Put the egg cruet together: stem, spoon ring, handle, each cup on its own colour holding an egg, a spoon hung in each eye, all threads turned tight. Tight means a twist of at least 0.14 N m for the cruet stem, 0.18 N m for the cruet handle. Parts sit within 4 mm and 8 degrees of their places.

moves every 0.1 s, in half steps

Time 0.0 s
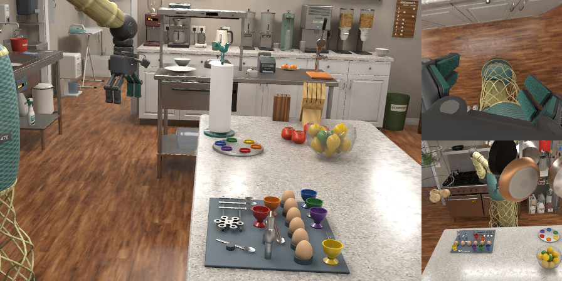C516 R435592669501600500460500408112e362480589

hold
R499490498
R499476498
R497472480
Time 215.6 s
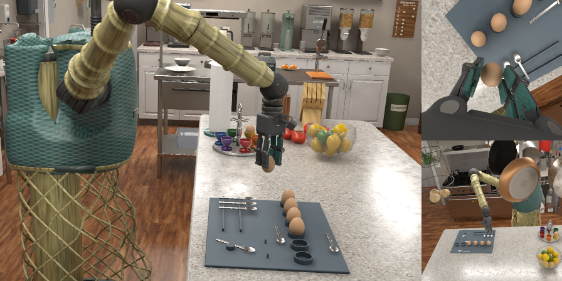C516 R551628642501600499419500442041e453513603

R476484610e516464545
R474484610e518468547
R475484612e519468549
R476484610503502501500e520470552
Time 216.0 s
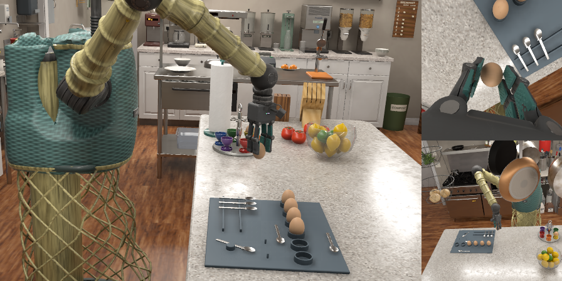C516 R546625666501600499419500442041e456505614

R478486609e521470556
R476486610e522472558
R476484610e521472561
R476484610500502500500e521474562
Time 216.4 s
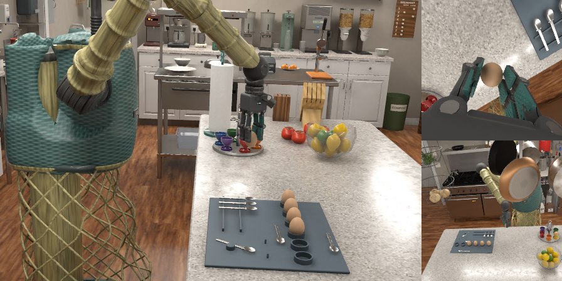C516 R541622689500600500418500443041e461498627

R476484610e520476565
R476486610e519476568
R478484609e519478568
R478484609e517478568
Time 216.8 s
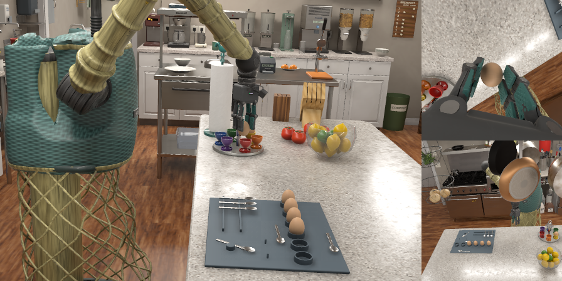C516 R536618713500600499418500443041e465493643

R477484607e515482569
R476484608e516484571
R476484610502502499500e515484573
R478486609e513486576
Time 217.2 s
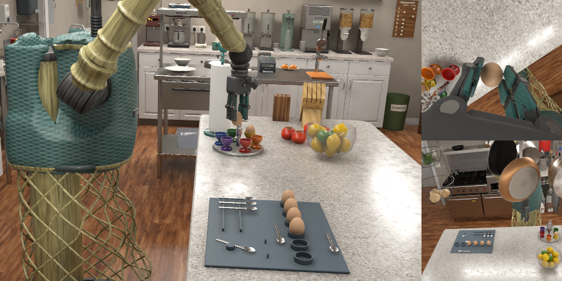C516 R530615736501600500417500444041e468488659

R478486609e511490576
R478484609e511494575
R478484609501502502500e509496575
R484486609e512498578
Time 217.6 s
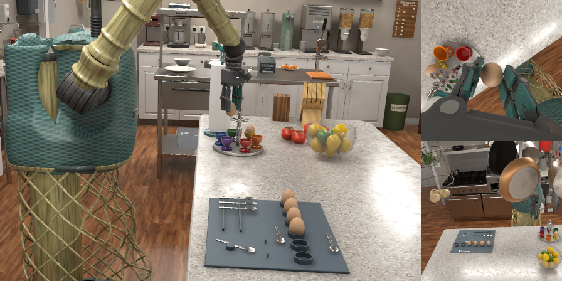C516 R526612760500600499417499445041e470486677

R491486609e512502578
R498486611502500499500e514506578
R504486611e516512579
R512486610502502499500e518518578
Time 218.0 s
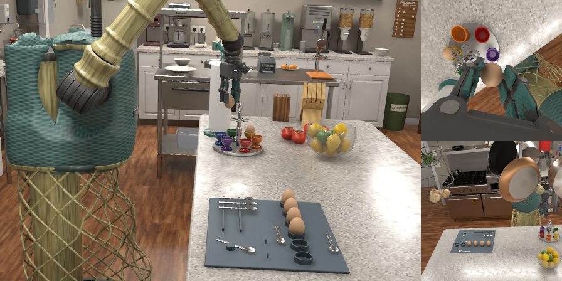C516 R525609784500600499417499445041e473488694

R521488609e519524580
R524500608e522532583
R525520604e527540584
R520552582e545554565
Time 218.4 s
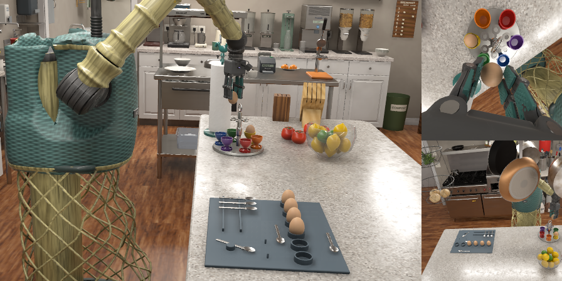C516 R530611807499600499416499445041e478495713

R514580561e557564544
R510600530e562570521
R503604509e558568508
R500582500e537546504
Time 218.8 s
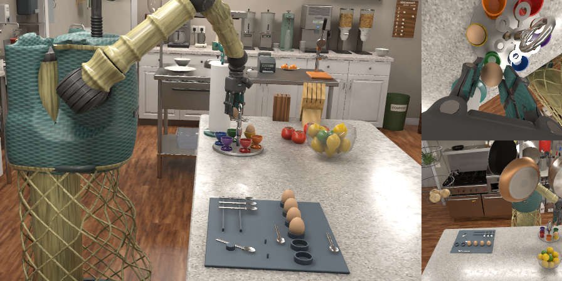C516 R532632813499600500416499445041e491509719

R497554499e518524509
R497524499
R499508498
hold
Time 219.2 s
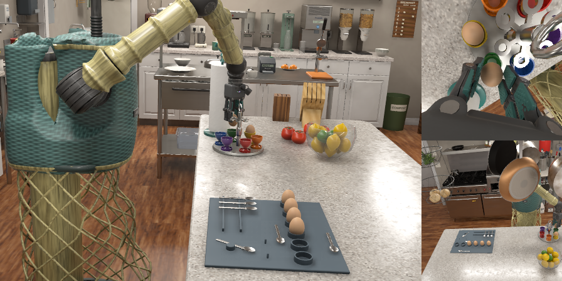C516 R532637813500600500416500445040e493512721

hold
hold
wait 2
R499500496
hold
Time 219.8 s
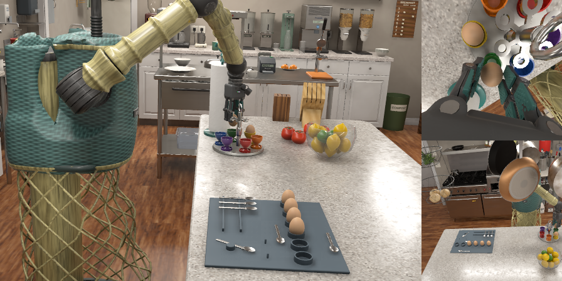C516 R532637813500600500416500445040e493512721

hold
hold
R499518503
R499536503e520528502
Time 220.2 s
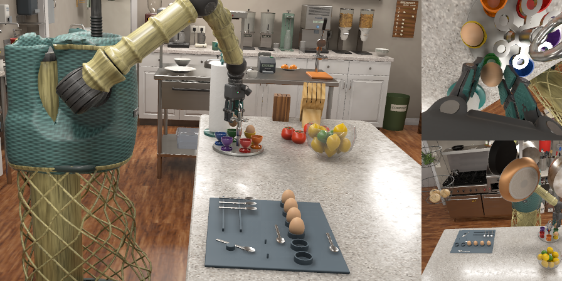C516 R532638812500600500416500445040e493513721

R499546503e533542493
R500542500e526534495
R500528500e513520502
R498514501
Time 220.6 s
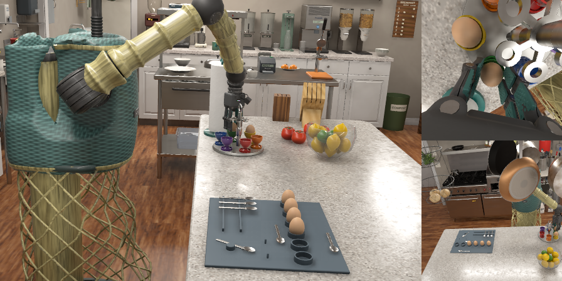C516 R532647813500600500416500445040e499520721

hold
hold
hold
R500502500500502500510
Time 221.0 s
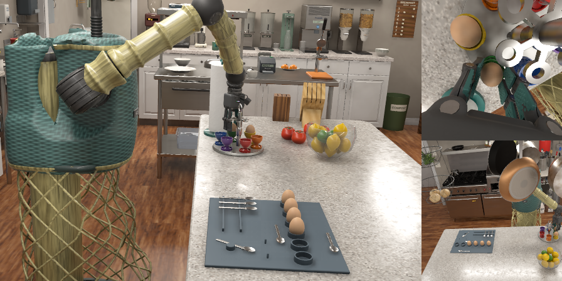C516 R532647813500600500416500445040e499520721

hold
hold
hold
hold
hold
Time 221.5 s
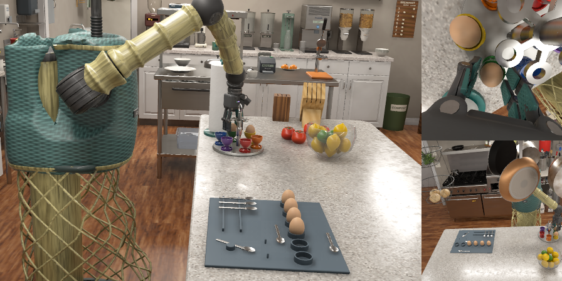C516 R532648813500600500416500446051e499520721

R500480500
R500458500
R499426498e483468476
R499400498e479460469
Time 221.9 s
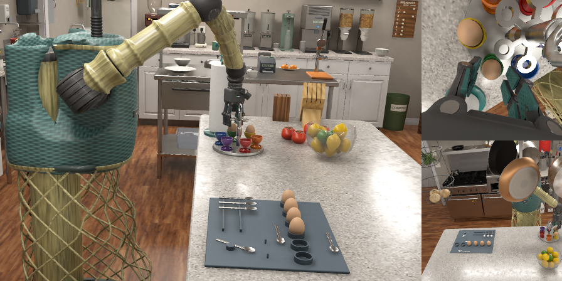C516 R532639813500600500416500446051e496516718

R500390500e474456469
R499390498e474456469
R496394482e473456458
R493402460e470454445
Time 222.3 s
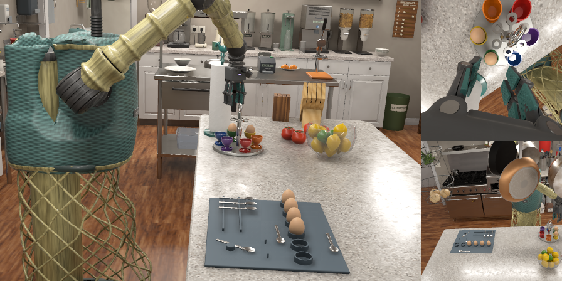C516 R531615811500600500416501446051e490506710

R483430432498498501500e471456428
R476460407e473462414
R474490395e476470407
R478508391e481480407
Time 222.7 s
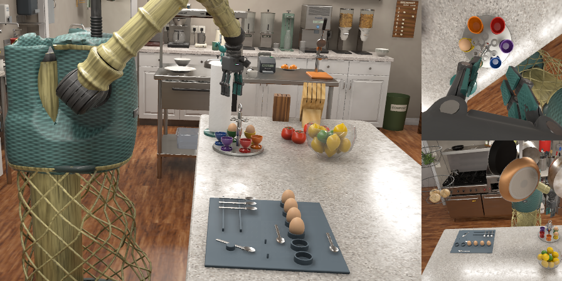C516 R527605793501600500416501445051e484497693

R486516391501498502500e483486408
R492518391e484492410
R500516390e484498410
R509516389e487504412
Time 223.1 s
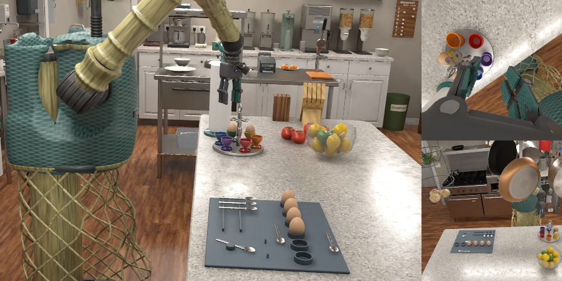C516 R525609769500600501417501445051e480495672

R518516392e488508415
R524516392498498501500e486512416
R525516394e485516419
R524518392e483518419
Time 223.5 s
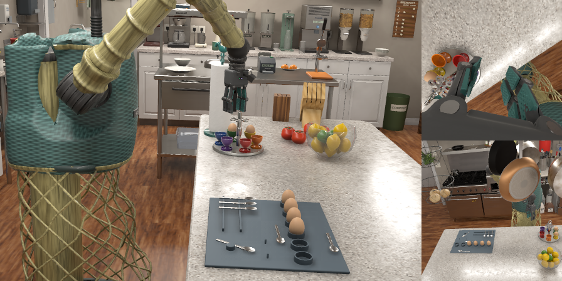C516 R530612746500600501417500444051e477498653

R524516392e481518420
R526516392498500501503e479520420
R526518392e478522423
R524518392498498501500e477524426
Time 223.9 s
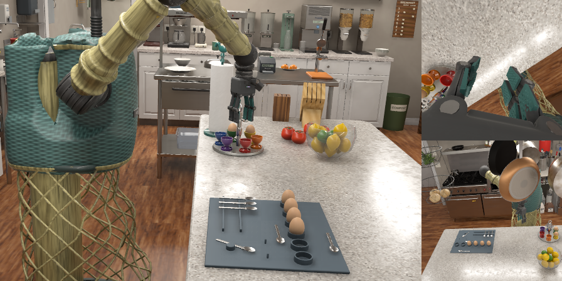C516 R535616722500600501417500444054e473503635

R526516392e473526427
R527514394e472526431
R526516396e474528435
R526516396497498499500e472528438
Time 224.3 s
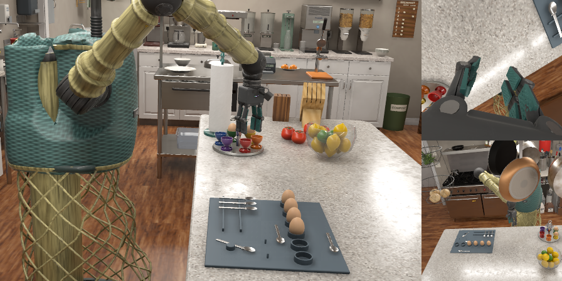C516 R541619698499600501418500443054e467509619

R527516394e471530440
R527514394e470528443
R525514394e471530446
R525516394e472530450
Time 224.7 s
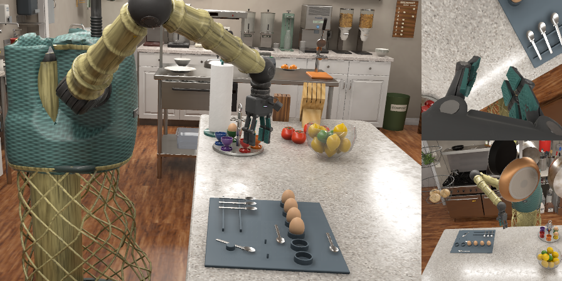C516 R546623675500600500418500442054e461516606

R527516394500498500500e474532454
R528516395e477532457
R527516394e478534459
R527516394497500499500e479532463
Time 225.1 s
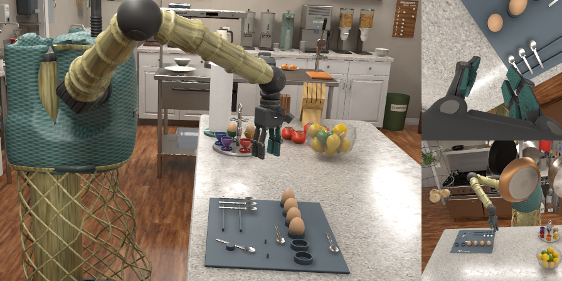C516 R552627651499600501419500441054e455524596

R527514394e480530467
R527514394497498499505e483530470
R527516394e486532473
R527516394e490532476
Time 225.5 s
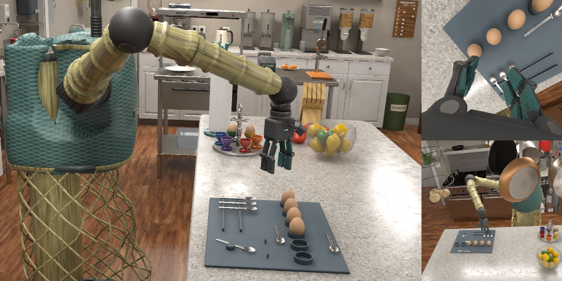C516 R557630628500600501420500441059e452531589

R527514394e493530479
R525514394e498530482
R526516396e501530485
R528514395497498499500e506530487
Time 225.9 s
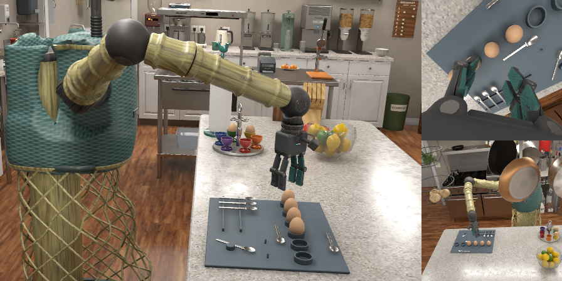C516 R563634604500600501420500441059e451539585

R525516400e509530490
R523518412e513528494
R515526444
R509530476
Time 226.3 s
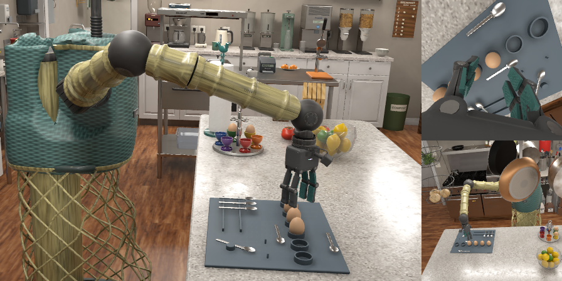C516 R567638586500600500420500440059e453545583

R503520497
hold
hold
hold
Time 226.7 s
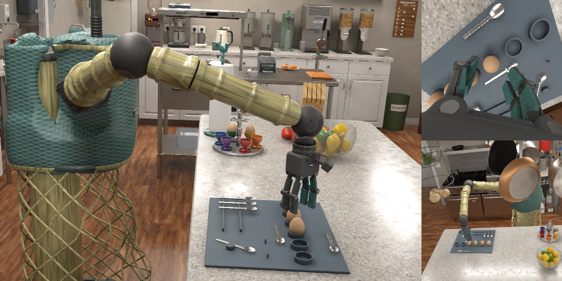C516 R568641585500600500420500440059e454546583

hold
hold
hold
R501496504
hold
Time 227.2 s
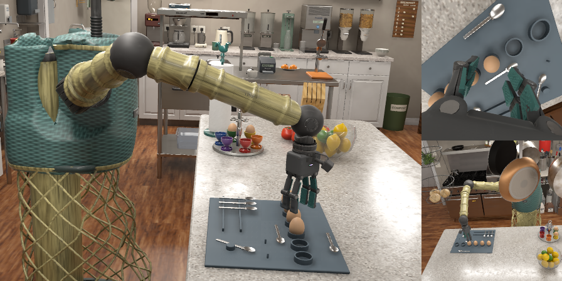C516 R568641585500600500420500440059e454546583

hold
hold
R498516501
R498534501
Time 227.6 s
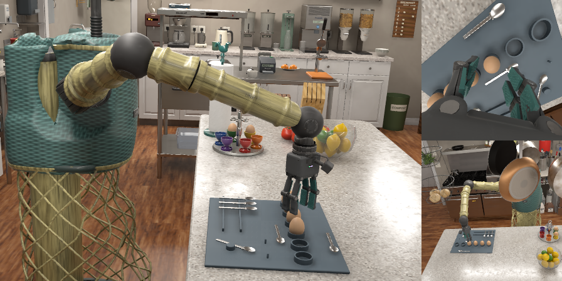C516 R568643585500600500420500440059e454546583

R499554503
R501560502e511528496
R498548501
R498530501502500499500
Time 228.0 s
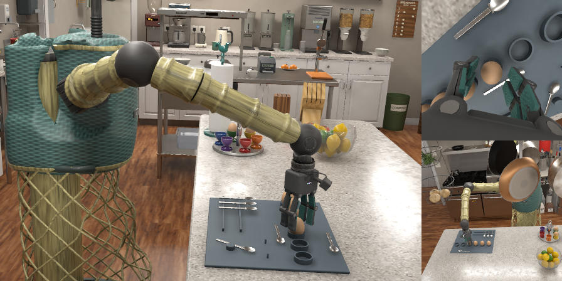C516 R568654585500600500420500440059e457551583

R499512503
hold
R501498502
R501498502500500500480
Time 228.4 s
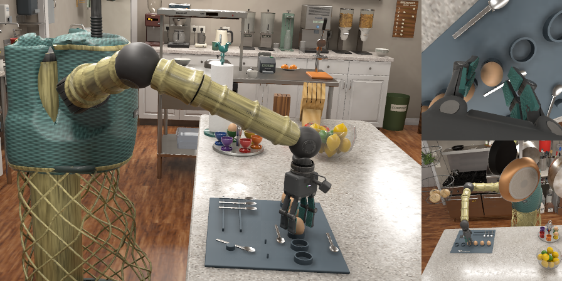C516 R568656585500600500420500440059e457552583

hold
hold
hold
R500498500500500500496
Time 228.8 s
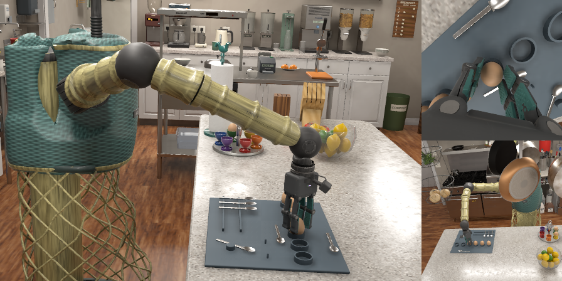C516 R568656585500600501420500440041e457552583

hold
R499498503
hold
hold
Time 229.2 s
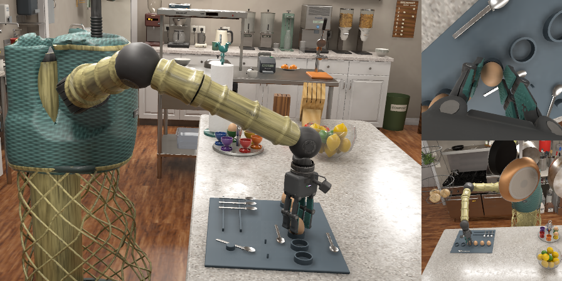C516 R568656585500600501420500440041e457552583

R501478502
R499456504
R496428520498498501500e482468502
R491414541498496501500e478460503
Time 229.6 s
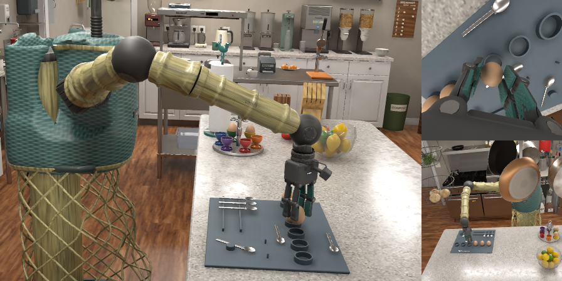C516 R567645588500600500421500439041e455548583

R484428571500496500500e479458507
R478454596501494502500e486464509
R476476608501494502500e494468513
R475484612501494502500e499468515
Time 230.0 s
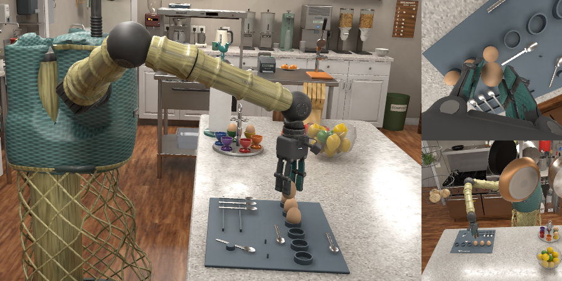C516 R563636608500600500423500436041e452539585

R473488613501494502500e503472516
R473486613502494499500e506472519
R473490613502492499500e512472523
R473488613503492501500e515474525
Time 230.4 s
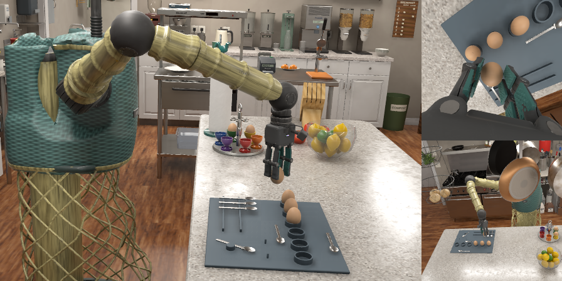C516 R558634629501600500426500433041e453533589

R475488612501494502500e520474527
R474488610501494502500e521472531
R473488613500492500500e525470536
R474488615502492499500e528472539
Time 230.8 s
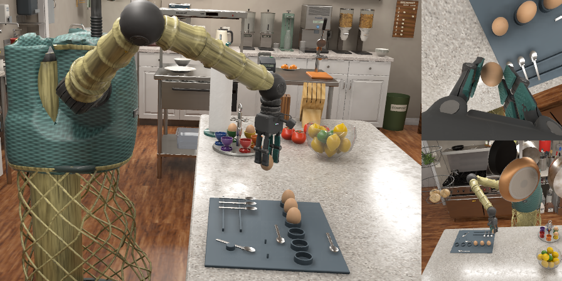C516 R551631656501600499430500428041e458526596

R473488613503494501500e529472543
R474488610503494501500e531472547
R475488612502494499500e534472550
R475488612500494500500e535474552
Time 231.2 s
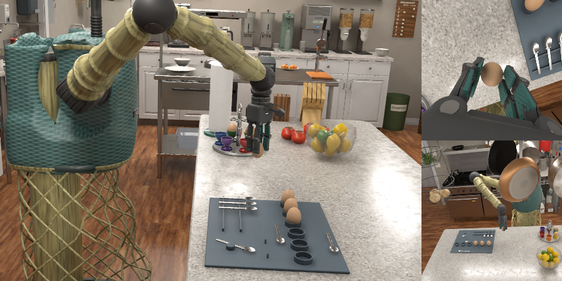C516 R546628680501600500434500425041e464519607

R473488613501492502500e536476555
R474488610503492501500e535476558
R476488610502494499500e536476562
R475488612502494499500e535478566
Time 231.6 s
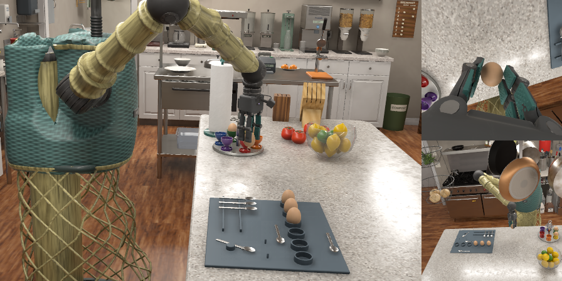C516 R540626704500600499438500422041e472514620

R475488612501494502500e535478571
R475488612500494500500e534480573
R475488612502492499500e534482575
R475488612502492499500e532482576
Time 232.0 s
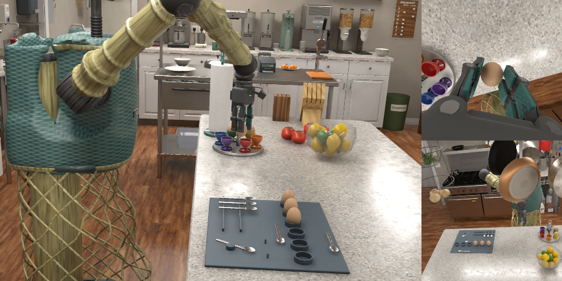C516 R535624728500600499442500419041e480509637

R476488610503494501500e529486579
R475488612503494501500e528488581
R474488610502494499500e525490580
R474488610500494500500e524492583
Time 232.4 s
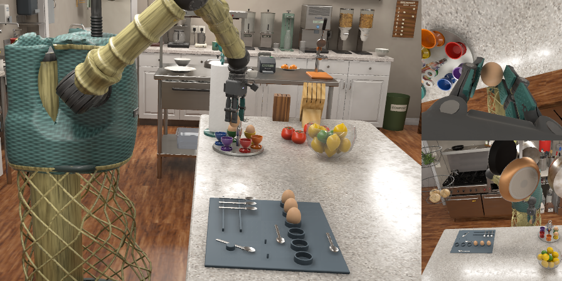C516 R529621753500600500446500416041e486505655

R474488610500492500500e521494586
R476488610502492499500e518496585
R475488612502494499500e517498587
R474492610502494499500e515502588
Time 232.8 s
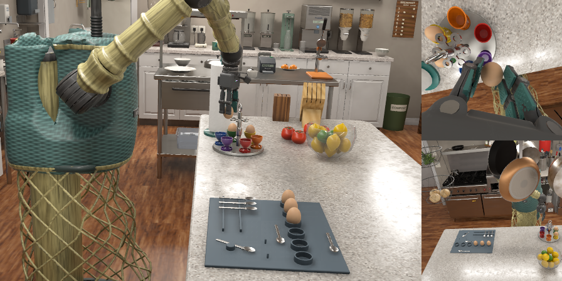C516 R524619777500600499450500413041e490504674

R476504608502494499500e516508590
R477522601502494499500e518516591
R481556580500494500500e524528583
R488580553e525536567
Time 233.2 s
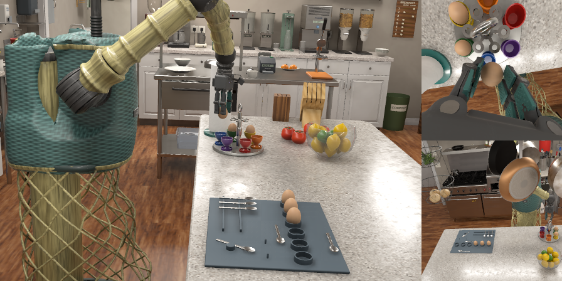C516 R519627797500600499454499411041e494508694

R496574525502498499500
R498552505
R499526498502500499500
R499508498
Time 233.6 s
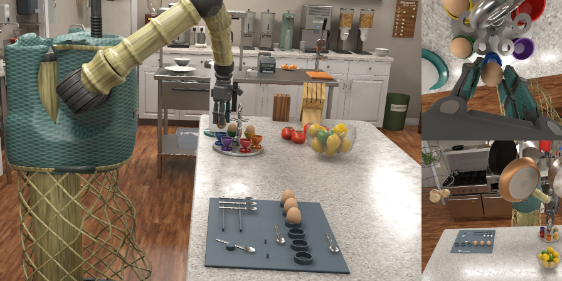C516 R519637799500600500454500411041e497513701

hold
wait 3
R499500498
hold
R499500498
